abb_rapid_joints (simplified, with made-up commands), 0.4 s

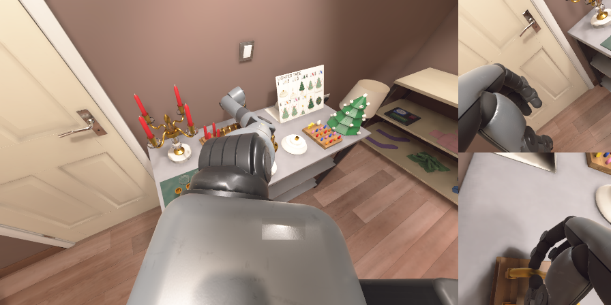R joints -23 55 37 50 38 -79 118, 62 -853 66, 33 -10 -94, -94 -17 -31, 0, tips 16 32 107, 24 52 109, 6 44 64, -13 41 57. L joints 62 75 -39 125 99 -67 4, 509 102 411, 2 -1 -100, -48 88 -1, 39, tips 17 -19 124, 26 -75 125, 6 -75 125, -13 -40 67. Torso joints 719. Base. Head -84 50. Camera 58 -76 690, 7 -64 -77, -99 -10 0
T_ROB_R: MoveAbsJ [-22.5,55.1,36.6,50.2,38.2,-78.9,117.7], v10, fine, tool0;
T_ROB_R: g_MoveTo 0.0;
T_ROB_R: Set_thumb [16.0,32.4,107.1];
T_ROB_R: Set_index [24.4,52.0,109.2];
T_ROB_R: Set_middle [5.6,44.0,64.3];
T_ROB_R: Set_ring [-13.4,41.2,57.0];
T_ROB_L: MoveAbsJ [62.1,74.7,-38.6,125.1,98.5,-67.4,3.9], v10, fine, tool0;
T_ROB_L: g_MoveTo 39.4;
T_ROB_L: Set_thumb [17.3,-18.8,123.7];
T_ROB_L: Set_index [26.1,-74.6,124.7];
T_ROB_L: Set_middle [5.6,-74.7,124.9];
T_ROB_L: Set_ring [-13.1,-40.3,66.6];
Set_torso [719.1];
Set_base [0.0,0.0,0.0];
Set_head [-84.0,50.0];

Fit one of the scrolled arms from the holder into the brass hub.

T_ROB_R: MoveAbsJ [-37.2,50.2,45.5,70.2,41.3,-84.6,114.2], v200, fine, tool0;
T_ROB_R: Set_thumb [20.0,47.5,100.1];
T_ROB_R: Set_index [23.4,38.0,99.2];
T_ROB_R: Set_middle [5.6,45.0,62.8];
T_ROB_R: Set_ring [-13.4,43.1,56.2];
T_ROB_L: MoveAbsJ [62.0,75.0,-38.3,125.2,98.8,-67.4,3.8], v10, fine, tool0;
T_ROB_L: g_MoveTo 39.5;
T_ROB_L: Set_thumb [17.3,-18.9,123.7];
T_ROB_L: Set_index [26.2,-74.7,124.7];
T_ROB_L: Set_middle [5.6,-74.8,124.9];
T_ROB_L: Set_ring [-13.2,-40.5,66.6];
Set_base [0.2,0.0,0.0];
